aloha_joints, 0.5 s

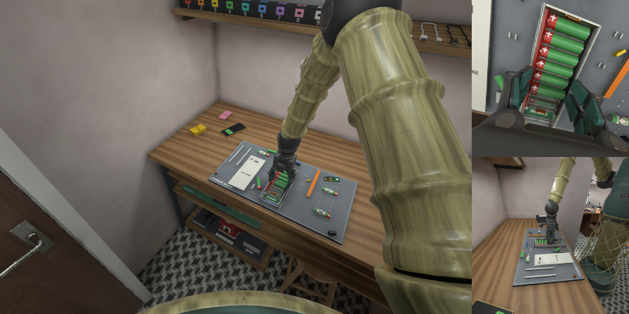R joints 120 2 -1 98 0 -22 32, 752 -250 54, 0 -1 -100, -57 -82 1, 70. Torso joints 794. Base. Camera 133 -6 797, 72 -5 -69, -7 -100 0
[2.089, 0.026, -0.026, 1.706, 0.003, -0.385, 0.563, 0.62, 0.794, 0.000, 0.000, 0.000]

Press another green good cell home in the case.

[2.116, -0.010, -0.044, 1.749, 0.007, -0.316, 0.583, 0.63, 0.794, 0.000, 0.000, 0.000]
